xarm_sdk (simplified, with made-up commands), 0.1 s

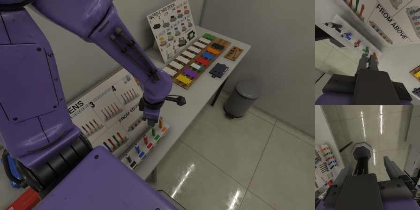R 380 -188 416, 0 0 -100, 0 -100 0, 94. L 332 232 164, -3 6 -100, 90 45 0, 11. Base. Head 36 54. Camera 109 43 671, 48 35 -81, 59 -81 0
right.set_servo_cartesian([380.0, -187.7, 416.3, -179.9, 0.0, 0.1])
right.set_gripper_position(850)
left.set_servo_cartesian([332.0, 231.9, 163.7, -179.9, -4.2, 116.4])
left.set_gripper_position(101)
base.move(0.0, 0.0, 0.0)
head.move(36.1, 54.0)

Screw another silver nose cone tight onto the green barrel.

right.set_servo_cartesian([380.2, -187.6, 416.2, -179.9, -0.1, 0.1])
left.set_servo_cartesian([332.7, 231.1, 161.6, -179.9, -4.1, 116.4])
left.set_gripper_position(0)
head.move(35.9, 53.9)
